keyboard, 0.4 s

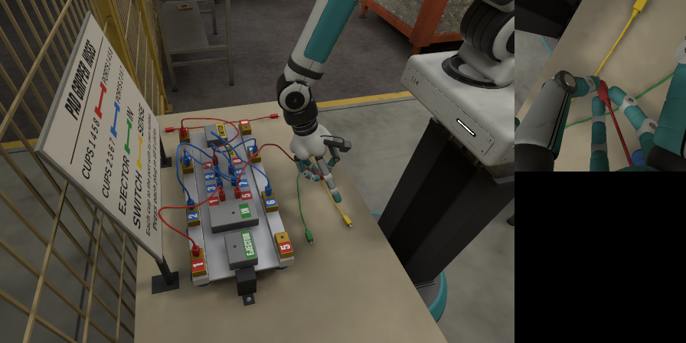R 174 594 563, 37 93 -6, -92 38 7, 16, tips 0 -14 146, 113 -36 129, 12 12 147, -12 12 148, -113 -37 129. Base. Camera 668, 1 73 69, 100 -1 0

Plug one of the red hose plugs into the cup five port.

> a11 r46 s25 i4 e4 j9 x15 middle -2 0 -1 ring 2 0 -1
